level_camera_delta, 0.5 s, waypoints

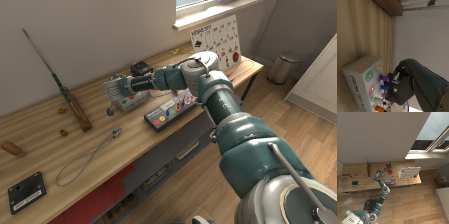R -214 509 604, 38 64 66, -87 0 50, 15, tips 18 25 106, 17 68 108, 6 43 74, -10 40 68, -21 39 59. Base. Camera 599, 0 76 65, 100 0 0

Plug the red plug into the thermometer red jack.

R559426483469501517499t500500500i500500500m500500501r500500499l500500500 B500500500
